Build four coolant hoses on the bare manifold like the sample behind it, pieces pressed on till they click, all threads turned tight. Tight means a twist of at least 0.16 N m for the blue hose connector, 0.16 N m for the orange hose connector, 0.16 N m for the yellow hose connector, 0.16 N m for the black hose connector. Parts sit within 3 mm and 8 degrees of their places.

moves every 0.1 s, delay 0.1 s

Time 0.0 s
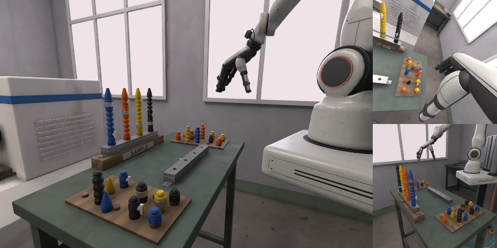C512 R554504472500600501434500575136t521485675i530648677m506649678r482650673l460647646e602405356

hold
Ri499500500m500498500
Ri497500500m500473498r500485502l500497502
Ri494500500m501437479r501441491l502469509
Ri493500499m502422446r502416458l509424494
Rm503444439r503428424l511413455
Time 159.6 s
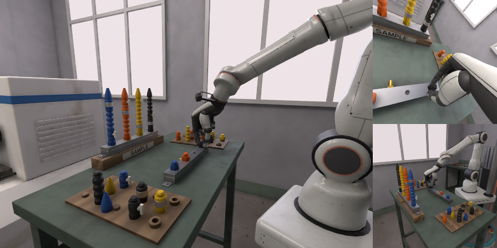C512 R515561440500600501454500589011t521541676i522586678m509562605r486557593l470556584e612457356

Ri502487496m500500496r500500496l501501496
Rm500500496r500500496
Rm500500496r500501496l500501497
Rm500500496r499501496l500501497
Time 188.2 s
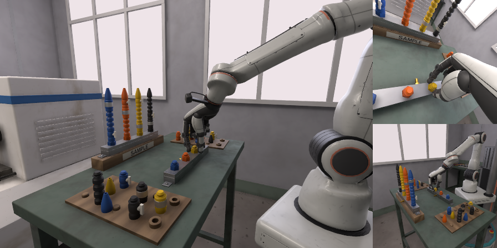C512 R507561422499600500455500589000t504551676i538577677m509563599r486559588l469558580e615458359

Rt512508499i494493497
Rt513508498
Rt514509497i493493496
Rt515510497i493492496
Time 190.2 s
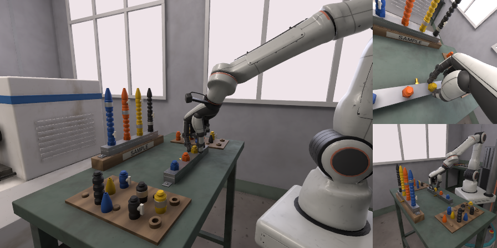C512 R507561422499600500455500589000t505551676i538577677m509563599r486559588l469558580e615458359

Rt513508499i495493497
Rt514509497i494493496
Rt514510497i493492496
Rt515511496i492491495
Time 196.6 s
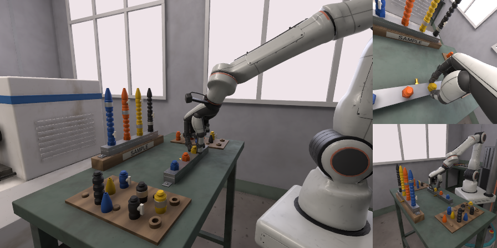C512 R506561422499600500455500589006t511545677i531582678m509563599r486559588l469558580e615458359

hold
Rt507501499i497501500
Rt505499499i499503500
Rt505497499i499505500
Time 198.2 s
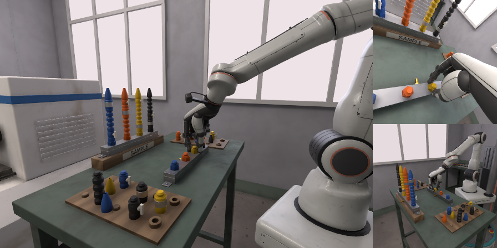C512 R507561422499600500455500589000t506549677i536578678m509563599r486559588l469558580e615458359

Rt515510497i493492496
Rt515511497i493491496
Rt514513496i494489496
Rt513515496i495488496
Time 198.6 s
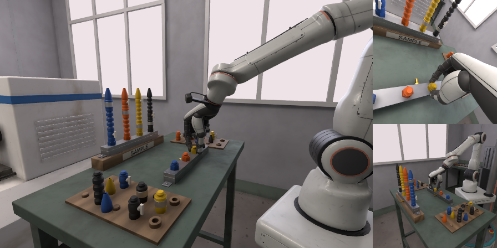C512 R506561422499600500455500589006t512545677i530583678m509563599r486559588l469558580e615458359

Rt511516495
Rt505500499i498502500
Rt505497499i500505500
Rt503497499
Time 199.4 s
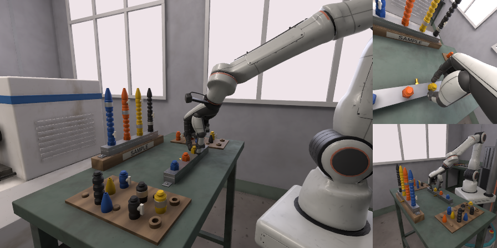C512 R506561422499600500455500589015t519540676i526590678m509563599r486559588l469558580e615458359

Rt495511500i504490499
Rt505512499i496489497
Rt510513498i493487496
Rt512509499i494491497
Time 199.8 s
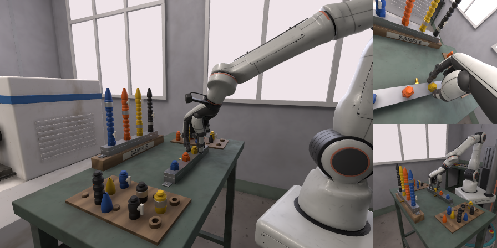C512 R507561421499600500455500589000t504550677i539578677m509563599r486559588l469558580e615458359

Rt512508499i495492497
Rt513508499i495493497
Rt513509497i494492496
Rt514509497i493492496
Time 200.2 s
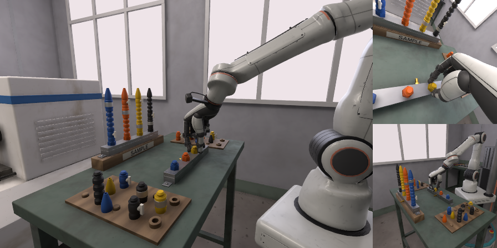C512 R507561422499600500455500589001t507549677i536579678m509563599r486559588l469558580e615458359

Rt515510496i493491496
Rt515512496i493490496
Rt514514496i494489496
Rt512515496
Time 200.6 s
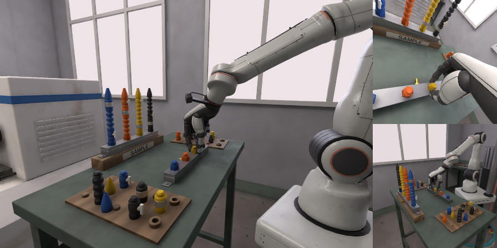C512 R506561422499600500455499589008t515544677i528584678m509563599r486559588l469558580e615458359

Rt506501499i497501500
Rt505498499i498504500
Rt505497500i499505500
Rt498498500i503503500
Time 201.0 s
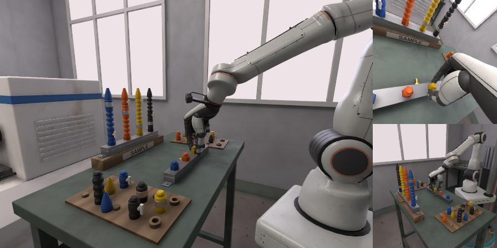C512 R506561422499600500455499589012t521542676i522587678m509563599r486559588l469558580e615458359

Rt489501500i510500500
Rt482506500i516495500
Rt483509500i516492500
Rt491510499i508491499
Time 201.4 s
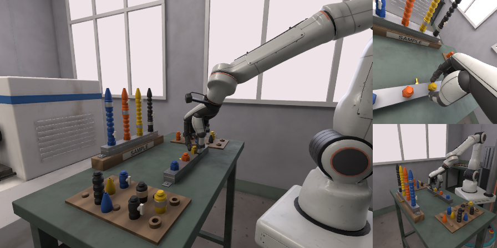C512 R506561421499600500455500589013t512541677i532588678m509563599r486559588l469558580e615458359

Rt502511499i499489498
Rt509513498i493487496
Rt511513498i493488496
Rt512508499i495492497
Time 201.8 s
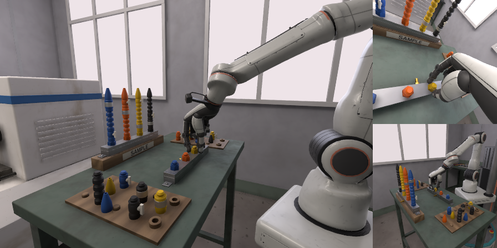C512 R507561421499600500455500589000t505551676i538577677m509563599r486559588l469558580e615458359

Ri495492497
Rt513508498i494492496
Rt514509498i493492496
Rt515510497i493492496
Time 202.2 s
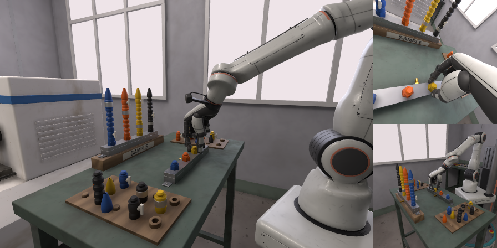C512 R507561422499600500455500589001t507549676i536579678m509563599r486559588l469558580e615458359

Rt515511497i493490496
Rt514513496i494489496
Rt513514496i496488496
hold
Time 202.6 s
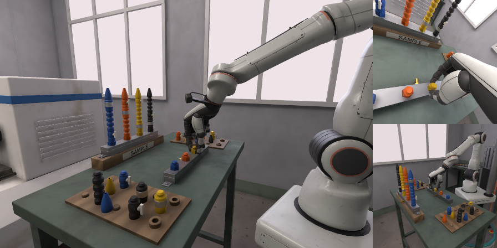C512 R507561422499600500455499589009t516544677i526584678m509563599r486559588l469558580e615458359

Rt505499499i498503500
R500500500t505497499i498505500
Rt503497499i500505499
Rt494499500i507502500
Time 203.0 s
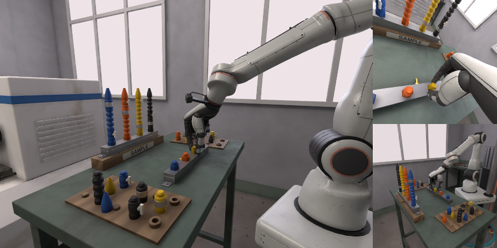C512 R506561422499600500455499589013t521541676i522587678m509563599r486559588l469558580e615458359

Rt485504500i514497500
Rt481508500i516492500
Rt487510500i511491500
Rt497511500i503490499
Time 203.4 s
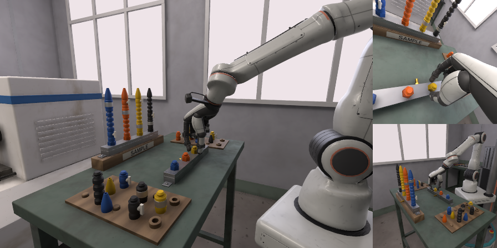C512 R506561422499600500455500589011t508542677i536586678m509563599r486559588l469558580e615458359

Rt507513499i496488497
Rt511513498i493487496
Rt512509499i494492497
Rt512508499
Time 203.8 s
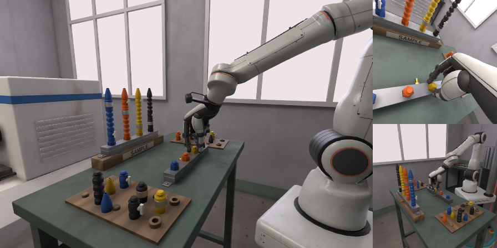C512 R507561422499600500455500589000t505551677i538577677m509563599r486559588l469558580e615458359

Rt513508498i494493496
Rt514509497i494493496
Rt515510497i493492496
Rt515511496i493491496
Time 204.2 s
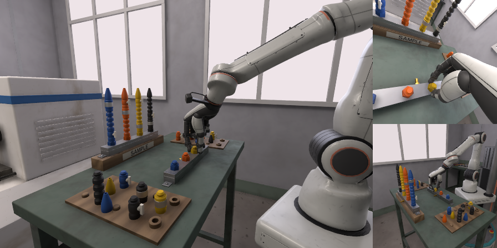C512 R506561422499600500455500589003t508547677i534580678m509563599r486559588l469558580e615458359

Rt514513496i493490496
Rt514514496i495489496
hold
Rt506501499i498502500
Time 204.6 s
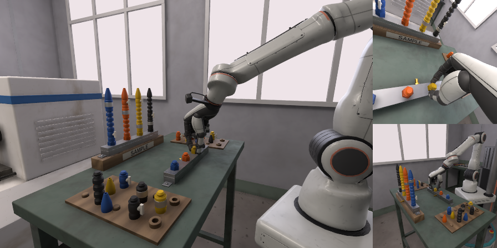C512 R506561422499600500455499589010t517543677i524584678m509563599r486559588l469558580e615458359

Rt505498499i498505500
Rt504497499i498505500
Rt498499500i504503500
Rt488502500i511499500
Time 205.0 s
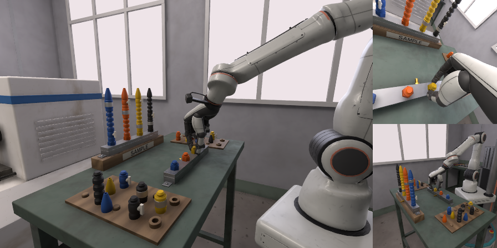C512 R506561422499600500455499589014t522540676i522588678m509563599r486559588l469558580e615458359

Rt482507500i516494500
Rt484510500i515492500
Rt493511499i507491499
Rt504512499i498489498
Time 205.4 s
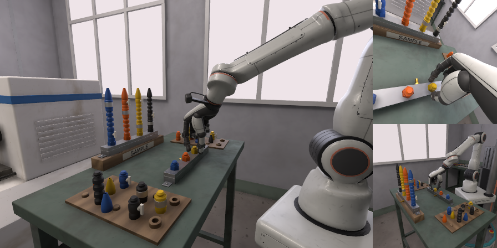C512 R506561422499600500455500589007t505545676i538584678m509563599r486559588l469558580e615458359

Rt510513498i493487496
Rt513509500
Ri495492497
Rt513508499i495493497
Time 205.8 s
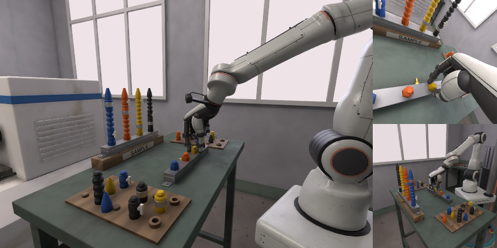C512 R507561422499600500455500589000t504551676i538577677m509563599r486559588l469558580e615458359

Rt514509498i494493497
Rt514509497i493492496
Rt515510496i493491495
Rt515512496i493490496
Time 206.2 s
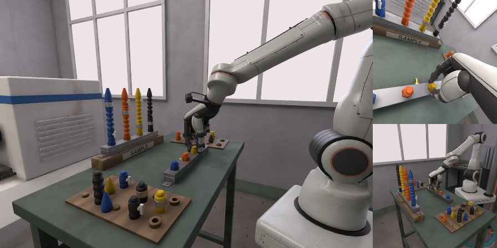C512 R507561422499600500455500589003t509547677i534580678m509563599r486559588l469558580e615458359

Rt514513496i494489496
Rt513515496
Rt507501499i496502500
Rt505499499i498504500
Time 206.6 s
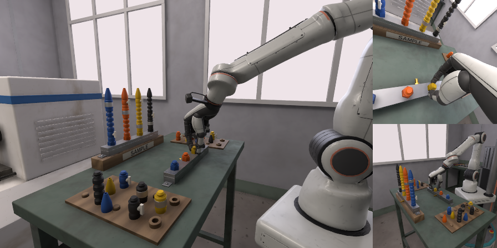C512 R506561422499600500455499589010t518543677i524584678m509563599r486559588l469558580e615458359

Rt505497499i498506500
Rt501498500i502504500
Rt491500500i509501500
Rt483505500i515496500
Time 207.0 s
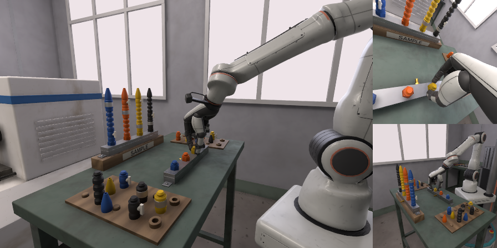C512 R506561422499600500455500589015t523540676i522589678m509563599r486559588l469558580e615458359

Rt482509500i516492500
Rt489510500i510491499
Rt500512499i501490498
Rt508513499i494487497
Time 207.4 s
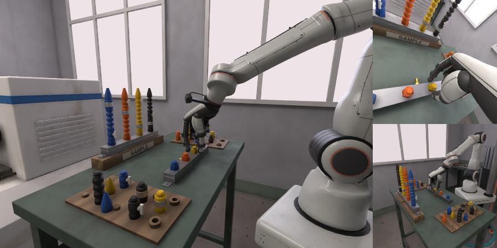C512 R506561422499600500455500589007t504545676i539584678m509563599r486559588l469558580e615458359

Rt511513498i492487496
Rt512509499i495492497
Rt513508499
Rt514508498i495493496
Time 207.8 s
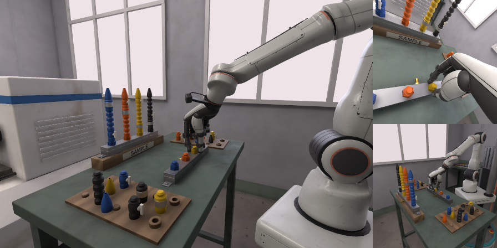C512 R506561422499600500455500589000t505550676i536578678m509563599r486559588l469558580e615458359

R500500500t514509497i493492496
Rt514510497i492492496
Rt515511496i493491496
Rt515513496i494490496
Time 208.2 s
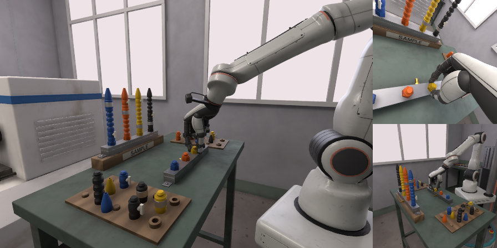C512 R506561422499600500455499589005t511546677i531582678m509563599r486559588l469558580e615458359

Rt514514496i495489496
Rt513515496
Rt509499500i497503501
Rt508497500i498506500
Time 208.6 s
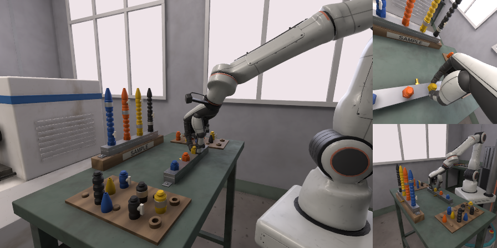C512 R506561422499600500455499589009t515543676i523584678m509563599r486559588l469558580e615458359

Rt505497500i499506500
Rt496499500i505503500
Rt487503499i513498500
Rt483508500i517493500
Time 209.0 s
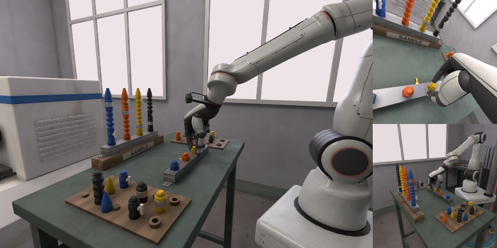C512 R506561422499600500455500589015t520539677i523589678m509563599r486559588l469558580e615458359

Rt486510500i513491500
Rt496511500i505491499
Rt505512499i497489498
Rt511514498i493487496
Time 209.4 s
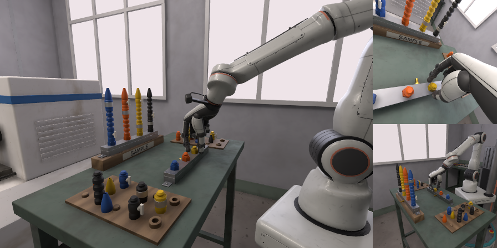C512 R506561422499600500455500589003t503548677i540581678m509563599r486559588l469558580e615458359

Rt513510499i494491497
hold
Rt514510498i494492496
Rt515510498i493492496
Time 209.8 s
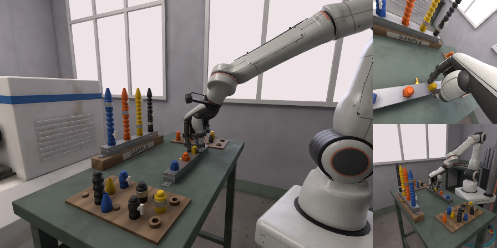C512 R506561421499600500455500589001t504549677i537578678m509563599r486559588l469558580e615458359

Rt517510497i492492496
Rt519511497i492491496
Rt520512497i492490496
Rt520513497i493489496
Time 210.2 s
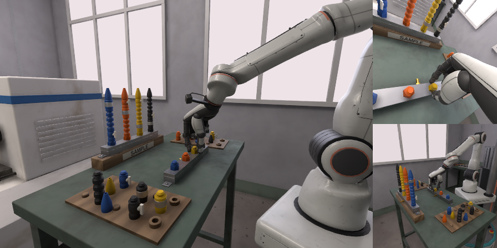C512 R506562421499600500454499589006t505545675i530583678m509563599r486559588l469558580e615458359

Rt521515497
Rt510514496i497489496
Rt511507498i498496498
Rt511499499i496504499
